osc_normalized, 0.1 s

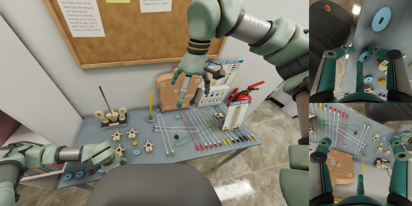R 432 -133 1220, 0 0 -100, 0 100 0, 142, tips 0 -82 147, 71 41 147, -71 41 147. L 277 209 801, 0 0 -100, 53 85 0, 43, tips 0 30 146, 21 -12 145, -28 -18 146. Base. Camera 108 -1 1470, 72 -1 -69, -2 -100 0

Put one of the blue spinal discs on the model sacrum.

[0.000, 0.000, 0.000, 0.000, 0.000, 0.000, -1.00, 0.000, 0.000, 0.000, 0.000, 0.000, 0.000, 0.000, 0.000, 0.000, 0.080, 0.029, 0.132, 0.000, 0.000, 0.000, 0.42, 0.000, 0.000, 0.000, 0.010, 0.000, 0.000, -0.007, -0.007, 0.000, 0.000, 0.000, 0.000]
